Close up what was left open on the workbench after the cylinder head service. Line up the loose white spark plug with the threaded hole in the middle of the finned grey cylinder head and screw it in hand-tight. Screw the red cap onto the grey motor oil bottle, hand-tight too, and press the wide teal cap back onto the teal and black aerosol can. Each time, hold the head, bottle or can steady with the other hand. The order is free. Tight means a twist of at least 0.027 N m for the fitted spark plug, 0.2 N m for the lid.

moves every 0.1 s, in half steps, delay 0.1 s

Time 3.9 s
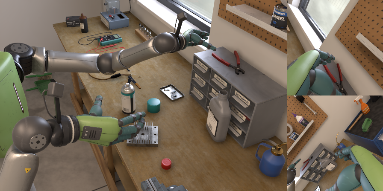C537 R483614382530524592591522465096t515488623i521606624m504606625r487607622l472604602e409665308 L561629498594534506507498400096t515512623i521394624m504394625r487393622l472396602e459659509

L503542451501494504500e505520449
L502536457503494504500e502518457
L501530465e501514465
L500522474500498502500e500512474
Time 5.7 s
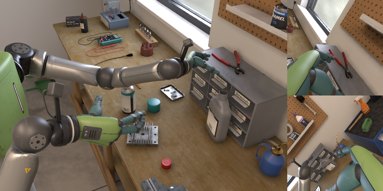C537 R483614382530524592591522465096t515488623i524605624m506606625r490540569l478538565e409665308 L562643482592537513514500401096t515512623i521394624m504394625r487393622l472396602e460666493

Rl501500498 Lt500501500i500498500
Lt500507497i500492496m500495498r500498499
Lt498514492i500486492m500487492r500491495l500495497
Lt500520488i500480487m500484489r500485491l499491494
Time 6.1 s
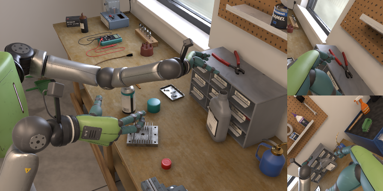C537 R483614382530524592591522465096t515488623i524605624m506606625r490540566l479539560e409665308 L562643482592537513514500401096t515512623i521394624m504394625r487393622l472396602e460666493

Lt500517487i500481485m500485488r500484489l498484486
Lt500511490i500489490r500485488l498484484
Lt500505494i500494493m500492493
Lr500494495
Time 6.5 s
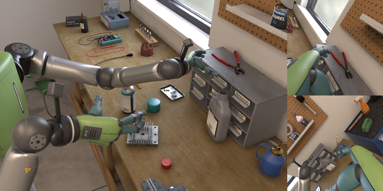C537 R483614382530524592591522465096t515488623i524605624m506606625r490540566l479539560e409665308 L562643482592537513514500401096t515535608i521373610m504375612r487375610l471382592e460666493

Ll499497496
R505508503496496499500t500505501i500491501m500494500 L494510501t500495505i500505504m500504504r500505504l500501501
R510522513489492495500t500511501i500486501m500489500 L482528503
R515534518485488494500t500511501i500486500m500488500 L471548506r500505504
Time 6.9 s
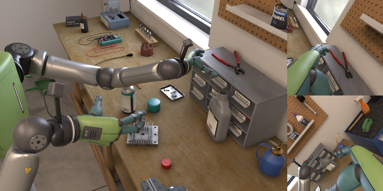C537 R483615382529525592591521465096t515489623i524603625m506605625r490540566l479539560e409665308 L561644482592537513514500401096t515536607i521371608m504371609r487370606l471379588e459667494

R519540521483484492500t500512500i500489500m500488500 L461566508t500499500i500500501m501500500l500499499
R522544523481482493500t500512500i500495500m500488500 L452576507t500494503i500503501m500501500
R522550527477480491500t500506500i500494500m500494500 L451580507t500499501i500499500m500500501e463560536
R522554529474478490500t500506500m500495500 L454572507t500496502i500503501m500502501e464548533
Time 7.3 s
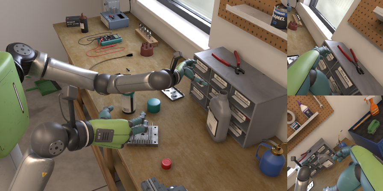C537 R487624387520535591596512474069t515504624i524587625m506589625r490540566l479539560e410668310 L553657484592537513514500401096t515531611i521375611m504374612r487375610l471380590e453679499

R525556531474478490500t500504500i500498500m500499500l500500499 L462560505t500493504i500505503m500504502
R525556531474478490500t500512500i500496500m500495499r500500498l500500498 L476540503t500502499i500500501m500501500
R525556531474478490500t500501500i500499500m500499500r501500500l500501500 L490518501t500499501i500500501m500501500
R525554531474478490500i500501500m500499500 Lt500505497i500497499m500498500
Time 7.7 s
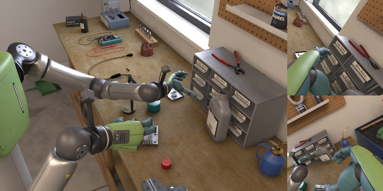C537 R492637393508552585599501490057t515512624i524583625m506584625r490540566l479539559e414670314 L545670485592537513514500401096t515525615i521379613m504377614r487375610l471380589e447688505

R525554531474478490500i500502500r500500501l500500501
R525556533474478490500i500501500
R525558533474478490500
R523556533474478490500
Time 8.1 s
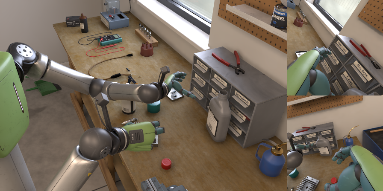C537 R497650400499567574599493508058t515510624i524583625m506584625r490540566l478539560e419671320 L545671485592537513514500401096t515530612i521376613m504375614r487375610l471380589e447688505

R523556533474480490500
R523556531474480490500
R523556531474478490500
R523556533474478488500
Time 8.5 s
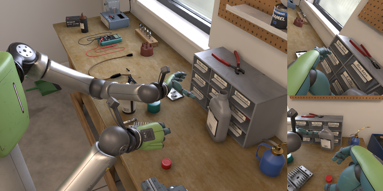C537 R502663406493581559596489526058t515510624i524583625m506584625r490540566l478539560e424671326 L545670485592537513514500401096t515530612i521376613m504375614r487375610l471380589e447688505

R523556535474478488500
R523556533474478490500
R521558533474478490500
R521558533474478490500
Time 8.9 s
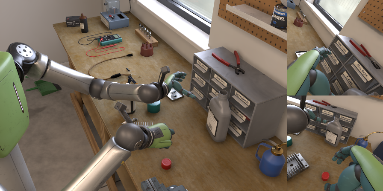C537 R507676413492591540589488545058t515510624i524583625m506584625r490540566l478539560e429670334 L545670485592537513514500401096t515530612i521376613m504375614r487375610l471380589e447688505

R521556533474480490500
R523558535474478490500
R521558535474478490500
R521560533474478490500
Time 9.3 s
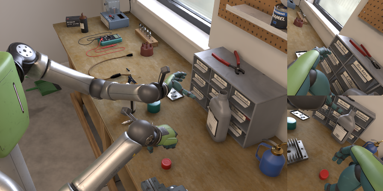C537 R512689419494598520579493561058t515510624i524583625m506584625r490540566l478539560e434669343 L545670485592537513514500401096t515530612i521376613m504375614r487375610l471380589e447688505

R519560532476480489500
R516562526482484490500
R510558513489492495500e503510518
R503544504496496499500 L500500500
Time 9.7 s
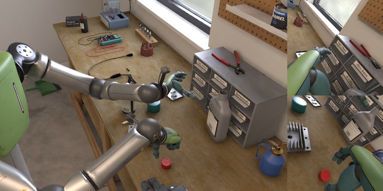C537 R516703426499600502568499573058t515510624i524583625m506584625r490540566l478539560e438670353 L545671485592537513514500401096t515530612i521376613m504375614r487375610l471380589e447688505

R500518502
hold
hold
hold
R504516499
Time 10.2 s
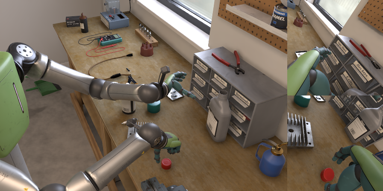C537 R516708426500600500567500575058t515510624i524583625m506584625r490540566l478539560e438671354 L545671485592537513514500401096t515530612i521376613m504375614r487375610l471380589e447688505

R510532497
R510540497
R508536497
R504530497
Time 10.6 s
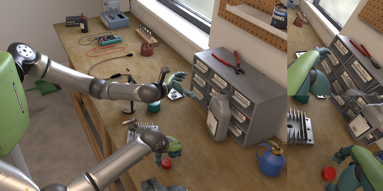C537 R518714425499600500567500575058t515510624i524583625m506584625r490540566l478539560e437673355 L545671485592537513514500401096t515530612i521376613m504375614r487375610l471380589e447688505

R500522498
R500512500
hold
hold
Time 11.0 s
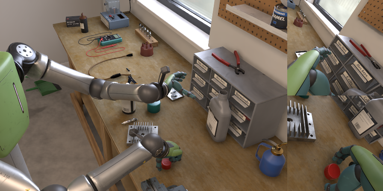C537 R518719425499600500567500575058t515510624i524583625m506584625r490540566l478539560e436675356 L545671485592537513514500401096t515530612i521376613m504375614r487375610l471380589e447688505

R500500500
Rt500503500i500497500m500497500
Rt500505500i500495500m500495500
Rt500505500i500495500
Rt500505500i500495500m500495500
Rt500504500i500495500m500495500
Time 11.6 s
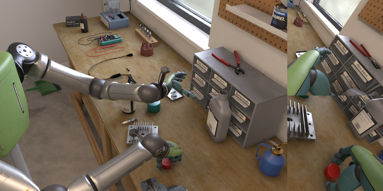C537 R518719425500600500567500574050t515514624i524579625m506579625r490540566l478539560e436675356 L545671485592537513514500401096t515530612i521376613m504375614r487375610l471380589e447688505

Rt500504500i500495500m500495500
Rt500504500i500495500m500495500
Rt500504500i500495500m500495500
Rt500504500i500495500m500495500
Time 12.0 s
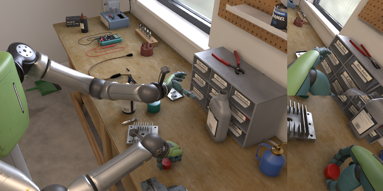C537 R518719425500600500567500574040t515519624i524573625m506573625r490540566l478539560e436675356 L545671485592537513514500401096t515530612i521376613m504375614r487375610l471380589e447688505

Rt500504500i500495500m500495500
Rt500501500i500499500m501500500
Rt501512497i499495498m500495498r500500499l501500498
Rt502524493i499490497m500490496r500500497l501500497
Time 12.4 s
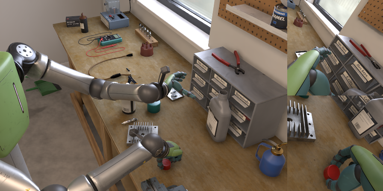C537 R518719425500600500567500574035t515520625i524569626m506570626r490540566l478539560e436675356 L545670485592537513514500401096t515530612i521376613m504375614r487375610l471380589e447688505

Rt503532490i498485496m499486495
R500496500t502530491m500486495r500500497l501500497 L502502498
R500478500i498484495m500484494r500500497 L508512487
R501454496t502529490l501500498 L516524471
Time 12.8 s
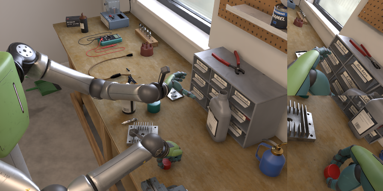C537 R518719425500600500567500575031t516523624i524569625m506570625r490540563l479539557e436675356 L545671485592537513514500401096t515530612i521376613m504375614r487375610l471380589e447688505

R506434483500494498500r500500497l500500498 L526538458
R512422468500486500500 L533548449
R521416450500480500500t502530490i498485496r500501497l500500498 L538554444
R522420444500476500500 L539550448
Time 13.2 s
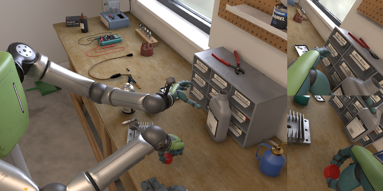C537 R519708423500600500564500577031t516523624i524569625m507569625r490540560l479539554e438669353 L549677478592537513514500401096t515530612i521376613m504375614r487375610l471380589e448688496

R522414442500474500500 L540540466
R517410447500472500500t503530490r500501498l500501499 L538528484e514478470
R507406465500470500500 L524514497
R497400480500468500500
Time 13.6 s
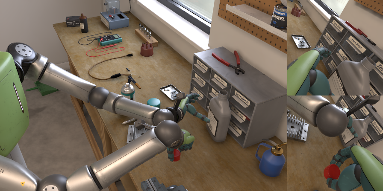C537 R524689410500600500550500587031t515523624i525569625m507569625r490541558l479539553e442657352 L558687469592537513514501401096t515530612i521376613m504375614r487375610l471380589e451685486

R482402503498468500500m499486495r499501499l500501499e513430520
R473404520498470500500e511434523
R468414531500474502500e508446527
R468424533500476502500
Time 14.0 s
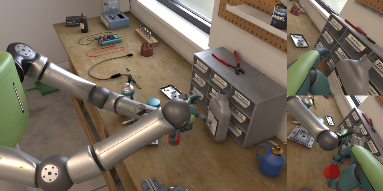C537 R522667408500600500527500596031t515523624i525569625m506569625r490542556l478541552e445643357 L560688469592537513514500401096t515530612i521376613m504375614r487375610l471380589e451685485

R474440528500480500500
R481458521500486500500
R489476510
hold
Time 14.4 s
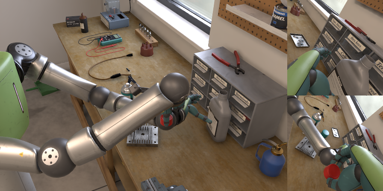C537 R515651415500600500510500600031t515523624i525569625m506569625r490542556l478541551e446635362 L560688469592537513514500401096t515530612i521376613m504375614r487375610l471380589e451685485

R500500500
hold
L504500501
L521504503
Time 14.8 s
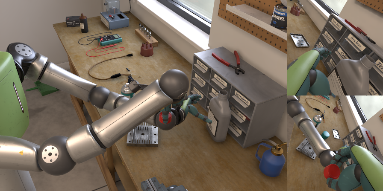C537 R515650415500600500509500600031t515523624i525569625m506569625r490542556l478541551e446634362 L560688469592537513514500401096t515530612i521376613m504375614r487375610l471380589e451685485

L539506502
L551510505
Rt504530490i496484495r500501499l500501499 L555510506
L548510507
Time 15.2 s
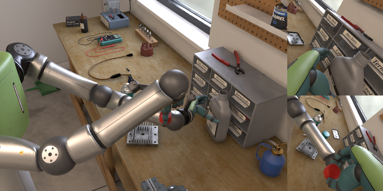C537 R515650415500600500509500600031t515523624i525569625m506569625r490542556l478541551e446634362 L569690470592537513514501401096t515530612i521376613m504375614r487375610l471380589e454679480

L533508505
L516504502
hold
L500500500
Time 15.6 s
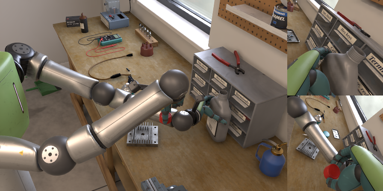C537 R515650415500600500509500600031t516523624i523569625m505568625r490543555l478542550e446634362 L575691471592537513514500401096t515530612i521376613m504375614r487375610l471380589e457671473

hold
Lt500500501i500504503m500503502r500503502l501503503
Lt500497502i500507504m500506504r500505504l501505505
Lt500497502i500507504l501505505
Lt500497502i500505504m500505504r500504504l500505505
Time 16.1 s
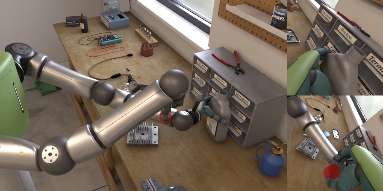C537 R515650415500600500509500600031t516523624i523569625m505568625r490543555l478542550e446634362 L575691471592537513514500401096t515529613i521381616m504379616r487379612l472384593e457671473

Li500503503m500505504r500505504l500505504
Lt500498502i500498499m500505504r500506504l500505504
Lt500497502m500506503r500507504l500504503
Rt502530490 Lt500495502m500506503r500506503l500504503
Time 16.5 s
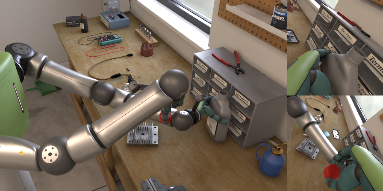C537 R515650415500600500509500600031t516523624i523569625m505568625r490543555l478542550e446634362 L575691471592537513514500401096t515525616i521382617m504385621r488385617l472390598e457671473

Lt500495503m500503502r500506503l500505503
Lt500495503m499500500r500505503l500506504
L502500498m500500499r500499500
Lt501497502r500499499
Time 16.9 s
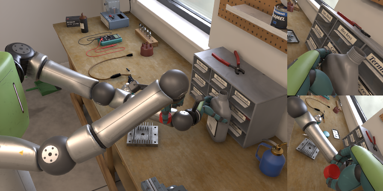C537 R515650415500600500509500600031t516523624i523569625m505568625r490543555l478542550e446634362 L575691471592537513514501401096t514520619i521381616m504387622r488389620l472396602e457671473

Lt501494502i500504502m500504501r500502500l500497498
Lt500483504i500509504m500508502r500505502l500496497
Lt500472505i500514506m500511503r500506502
Rt501530490 Lt500470505i500513505m500512503r500507502
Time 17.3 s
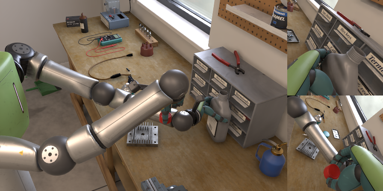C537 R515650415500600500509500600031t516523624i523569625m505568625r490543555l478542550e446634362 L575691470592537513514501401096t515515621i521385618m504388622r487389620l472396602e457670472

Lr501508502
Li499510503m500511502r501507502
hold
hold
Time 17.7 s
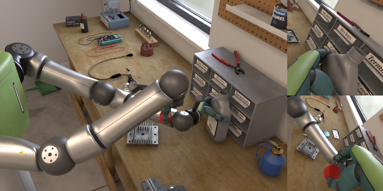C537 R515650415500600500509500600031t515523624i523569625m505569625r490543555l478542550e446634362 L575691470592537513514501401096t515514621i521388619m504389623r487391620l473396602e457670472

L494494501
L488484498
L481478493
L476474487i500509503m502513502r502509502
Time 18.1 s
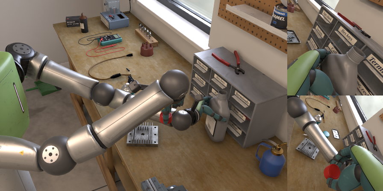C537 R515650416500600500509500600031t515523624i523569625m505569625r490543555l478542550e446634362 L573690470592538513514500401096t513512622i520387619m503388623r487390620l473396602e457672474

L474472490
L477476491
L485484494
hold
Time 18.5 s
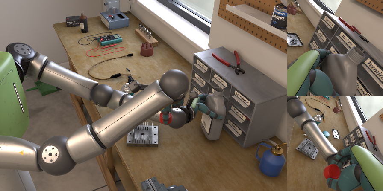C537 R515650415500600500509500600031t515523624i523569625m505569625r490543555l478542550e446634362 L568686468592538513514500401096t513512622i521387618m503388623r487389620l473396602e455677478

Lt501476503
hold
hold
hold
